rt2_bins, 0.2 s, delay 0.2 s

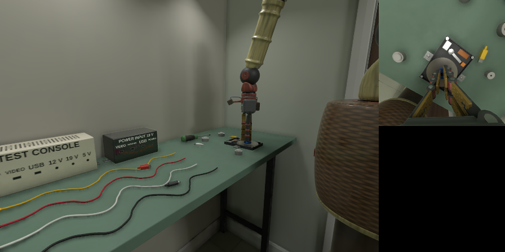R 475 14 860, 1 0 -100, 62 -78 1, 7. Camera 52 771 1083, 72 -67 -19, -68 -73 -2

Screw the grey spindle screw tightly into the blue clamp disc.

0 128 127 128 127 129 88 245
